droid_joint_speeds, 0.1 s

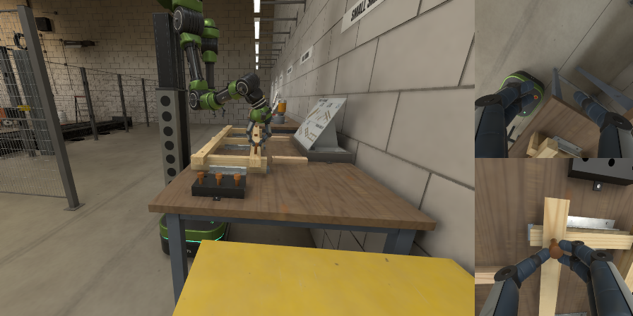R joints 42 8 99 25 -85 129, 444 -504 128, -11 -5 -99, -98 -18 11, 10, tips 0 -13 144, 12 16 146, -12 12 146. L joints 102 -1 112 38 -95 117, 68 612 148, 0 0 -100, 87 50 0, 60, tips 0 39 146, 12 -38 146, -12 -38 147. Torso joints 719. Base. Camera 440 -1326 306, -9 95 -29, 99 10 1

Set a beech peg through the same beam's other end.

[0.00, -0.01, -0.24, 0.02, 0.22, -0.11, 1.00, 0.000, 0.000, 0.000, 0.000, 0.000, 0.000, 0.000, 0.000, 0.000, -0.01, -0.01, 0.01, 0.00, 0.00, 0.01, 0.52, 0.000, 0.000, 0.000, 0.000, 0.000, 0.000, 0.000, 0.000, 0.000, 0.000, 0.000, 0.000, 0.00]
